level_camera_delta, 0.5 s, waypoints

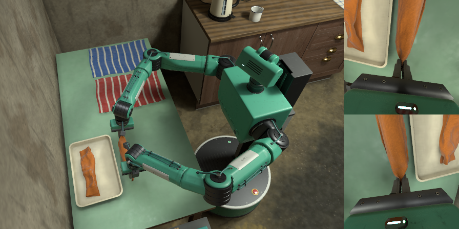R -238 1265 802, -15 99 -7, -94 -16 -30, 3. L -163 1263 579, -16 99 0, 94 16 30, 4. Base. Camera 2139, 2 80 60, 100 -2 0

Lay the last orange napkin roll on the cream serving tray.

R434508479496500515498 L435508480495500514498 B500500500
